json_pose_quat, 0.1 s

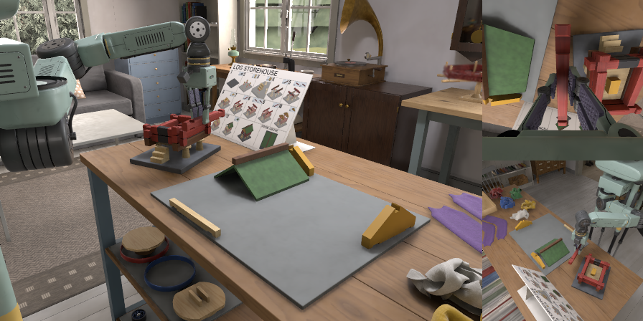R 689 172 967, 0 0 -100, -35 94 0, 19. Base. Camera 112 -749 1253, 58 73 -37, 78 -62 0
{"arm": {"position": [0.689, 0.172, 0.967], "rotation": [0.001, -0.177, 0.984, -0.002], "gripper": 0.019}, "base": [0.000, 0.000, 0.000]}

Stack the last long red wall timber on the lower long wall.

{"arm": {"position": [0.680, 0.223, 0.972], "rotation": [0.001, -0.186, 0.983, -0.002], "gripper": 0.009}}
